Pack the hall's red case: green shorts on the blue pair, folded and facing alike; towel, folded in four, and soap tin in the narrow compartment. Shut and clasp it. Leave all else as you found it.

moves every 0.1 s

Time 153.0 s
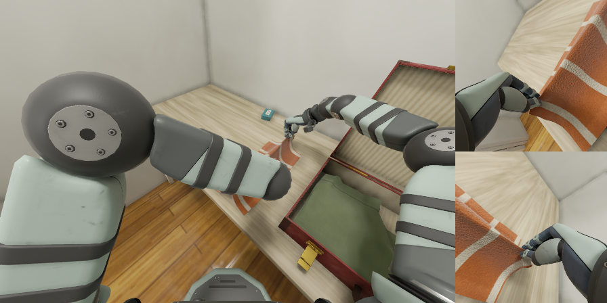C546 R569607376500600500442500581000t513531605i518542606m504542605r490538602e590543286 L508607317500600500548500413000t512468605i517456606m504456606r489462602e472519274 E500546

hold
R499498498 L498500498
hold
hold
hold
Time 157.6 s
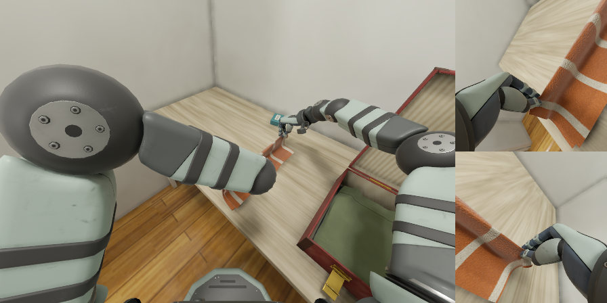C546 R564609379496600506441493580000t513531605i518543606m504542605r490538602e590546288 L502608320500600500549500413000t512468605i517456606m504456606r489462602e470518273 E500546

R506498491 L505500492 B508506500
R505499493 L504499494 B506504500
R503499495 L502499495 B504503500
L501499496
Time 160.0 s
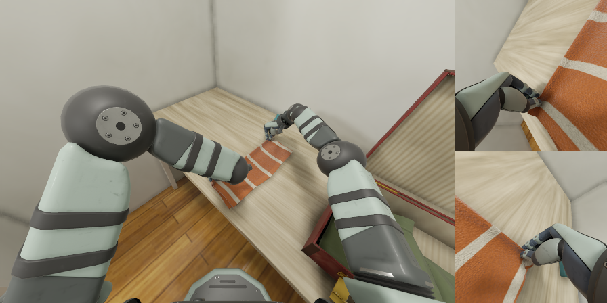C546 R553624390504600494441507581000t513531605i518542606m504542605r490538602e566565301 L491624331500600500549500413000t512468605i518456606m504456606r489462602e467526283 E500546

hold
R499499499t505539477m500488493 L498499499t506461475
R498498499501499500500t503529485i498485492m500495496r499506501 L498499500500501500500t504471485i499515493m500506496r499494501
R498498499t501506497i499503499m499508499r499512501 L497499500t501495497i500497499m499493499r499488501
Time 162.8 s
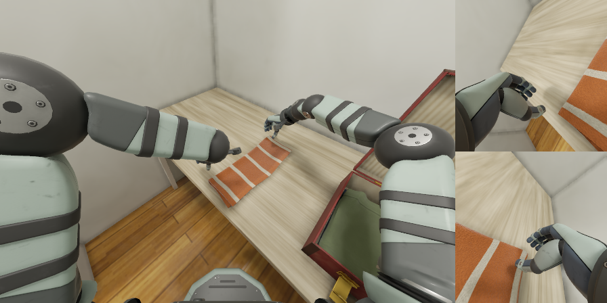C546 R551609382498600503460497592040t513513604i517565605m503565605r490566602e582544291 L483607335500600500544500410031t513482604i518439605m503439605r489439603e453516277 E500546

R498496475497517499500 L480488500500504500500
R492499478498517499500 L474489492500505500500
R488501481499518500500 L469490486500506500500
R486501483500518500500 L467490484500506499500
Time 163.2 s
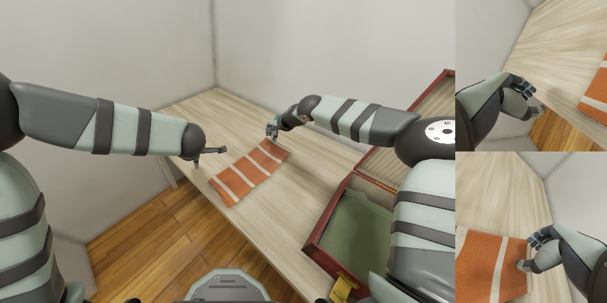C546 R550608373500600500485500599040t513513604i517566605m503565605r490566602e583539287 L473603334500600500538500407031t513482604i518439605m503439605r489439603e442513272 E500546

R487501483500518500500 L467491484500506500500e460496483
R488501483499518499500 L468491485500506500500e460499482
R488502483499518500500 L469491485500506500500e461500480
R488502483500518500500 L468490485500505500500e462502477
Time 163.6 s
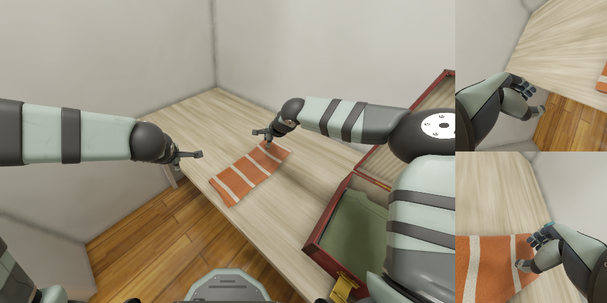C546 R544609365500600500514500599040t513513604i517566605m503565605r490566602e578536288 L459598327500600500529500404031t513482604i518439605m503439605r489439603e426512263 E500546

R488502483500518500500 L468490484500505500500e458508478
R488501483500518500500 L468490484500506500500e452517480
R488502483500518500500 L469490485500506500500e449525482
R488502483500519500500 L468491485500506500500e450532483
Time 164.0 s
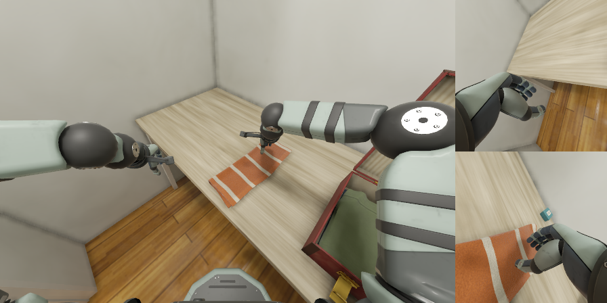C546 R540610360500600501536500593040t513513604i517566605m503565605r490566602e570534290 L447595322501600500522500402031t513482604i518439605m503439605r489439603e406518254 E500546

R488502483499519500500e470497503 L469491485500506501500e453537483
R489502483499518500500e467494501 L469490484500506501500e458538482
R489502483500518500500e466494499 L469490484499506500500e466536478
R489502482500518500500e467495498 L469490484499506500500e471535478
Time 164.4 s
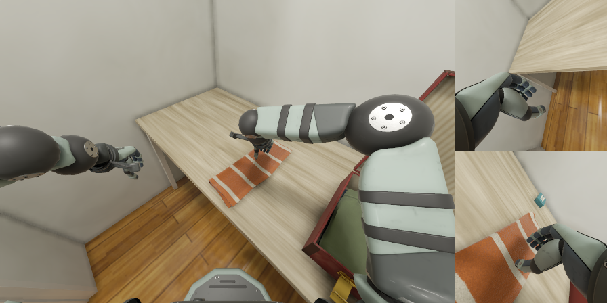C546 R534611352500600500562500579040t513513604i517566605m503565605r490566602e558532290 L432590316501600500512500401031t513482604i518439605m503439605r489439603e388533245 E500546

R492502486500514500500e473498498 L477493488e480530486
R497500493500507500500 L489496494500502501500
hold
hold
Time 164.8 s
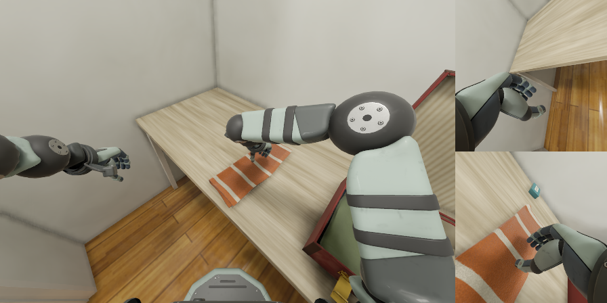C546 R532611349500600500571499570040t513513604i517566605m503565605r490566602e552531290 L426588313500600500508500400031t513482604i518439605m503439605r489439603e383541242 E500546

R501500499500500500500 L502499499500500500500
R500499499
R500503499
R501511500e493502502
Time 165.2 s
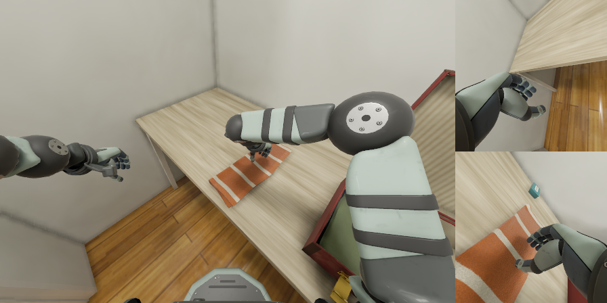C546 R532611349500600500571499570040t513513604i517566605m503565605r490566602e551531290 L426588313500600500508500400031t513482604i518439605m503439605r489439603e383541242 E500546

R502517501499500500500e489503502
R501518501e488503501
R501518500e491506503
R501518500500501501500e494509505
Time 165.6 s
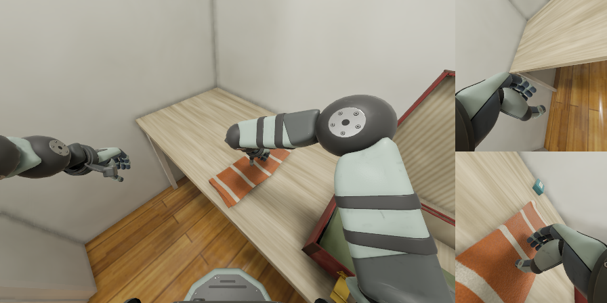C546 R532619350501600500571500570040t513513604i517566605m503565605r490566602e547532290 L426589313500600500508500400031t513482604i518439605m503439605r489439603e383541242 E500546

R502516500
R502511500
R501506500
R500505499
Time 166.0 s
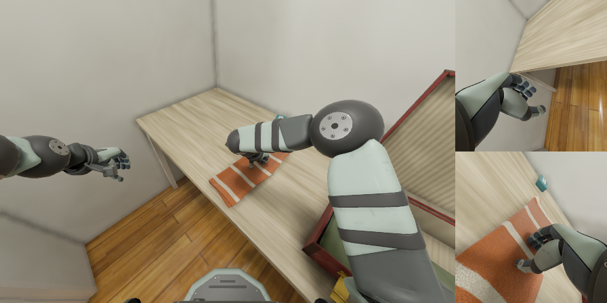C546 R532624350500600500572500569040t513513604i517566605m503565605r490566602e547535292 L426588313500600500508500400031t513482604i518439605m503439605r489439603e383541242 E500546

R501506499
R501506499
R501505499
hold
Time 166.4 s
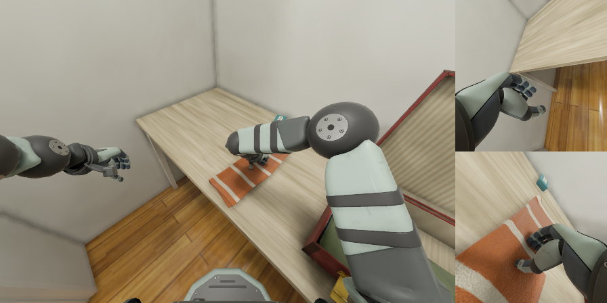C546 R532626350500600500572500569040t513513604i517565605m503565605r490566602e547536293 L426588313500600500508500400031t513482604i518439605m503439605r489439603e383541242 E500546

hold
Rt500504500i500497500m500497500r500496500
R500502499t500505500i500495500m500495500r500495500
Rr500495500
Rt500505500i500496500m500496500r500495500
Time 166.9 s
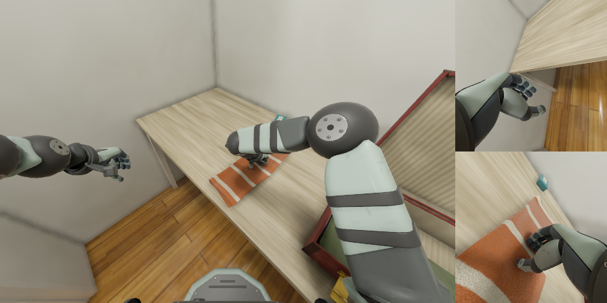C546 R532626350500600500572500569035t512515604i517562605m503562605r490562602e546536293 L426588313500600500508500400031t513482604i518439605m503439605r489439603e383541242 E500546

Rt500505500i500496500m500496500r500495500
Ri500496500m500496500r500495500
R501503498t500505500i500496500m500496500r500495500
Rt500505500i500496500m500496500r500495500
